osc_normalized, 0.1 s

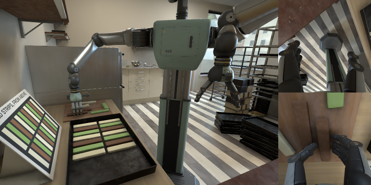R 167 -687 36, 0 0 -100, 75 66 0, 41, tips 0 -30 145, 23 29 147, 0 29 146, -23 29 146. L 360 174 276, 0 0 -100, 0 -100 0, 126, tips 0 76 145, 23 -74 147, 0 -74 147, -23 -74 147. Base. Camera 1014 14 472, -93 -25 -27, -27 96 2

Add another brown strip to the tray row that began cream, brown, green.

[-0.004, -0.005, -0.007, 0.000, 0.000, 0.000, 0.33, 0.000, 0.000, 0.000, 0.000, 0.000, 0.000, 0.000, 0.000, 0.000, 0.000, 0.000, 0.000, 0.000, 0.000, 0.000, 0.000, 0.000, 0.000, -1.00, 0.000, 0.000, 0.000, 0.000, 0.000, 0.000, 0.000, 0.000, 0.000, 0.000, 0.000, 0.000, 0.000, 0.000, 0.000]
